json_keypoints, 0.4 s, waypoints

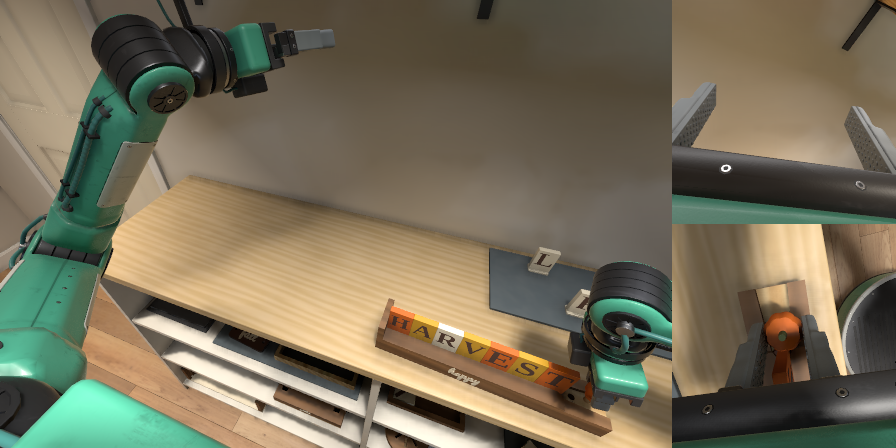R 452 -284 88, -2 -31 -95, -100 5 1, 30. L 577 259 494, 93 -35 -7, -31 -90 32, 110. Base. Camera 134 30 594, 70 27 -66, 35 -94 0
{"right": {"points": [455.1, -247.5, 202.0, 477.3, -285.6, 87.6, 427.4, -282.8, 87.9]}, "left": {"points": [464.8, 300.9, 502.4, 556.8, 200.9, 514.6, 597.0, 317.3, 472.9]}, "base": [0.0, 0.0, 0.000]}

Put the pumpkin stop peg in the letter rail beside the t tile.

{"right": {"points": [464.2, -238.4, 193.6, 472.1, -276.7, 79.8, 452.2, -275.8, 79.8]}, "left": {"points": [465.1, 301.0, 502.1, 557.1, 200.9, 514.5, 597.4, 317.3, 472.8]}, "base": [0.0, 0.1, 0.001]}
